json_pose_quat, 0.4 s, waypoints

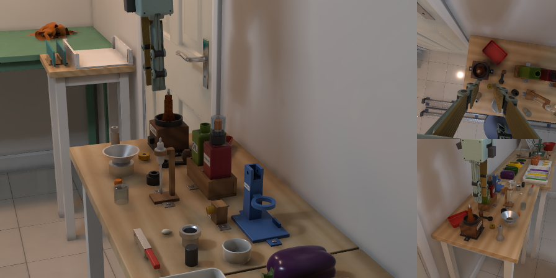R 760 325 203, 4 -1 -100, 0 -100 1, 45. Camera 334 -1184 629, 33 88 -35, 94 -35 1
{"arm": {"position": [0.760, 0.325, 0.203], "rotation": [0.004, 1.000, 0.000, 0.021], "gripper": 0.045}}

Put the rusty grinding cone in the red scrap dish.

{"arm": {"position": [0.802, 0.357, 0.183], "rotation": [0.001, 1.000, 0.002, 0.001], "gripper": 0.040}}
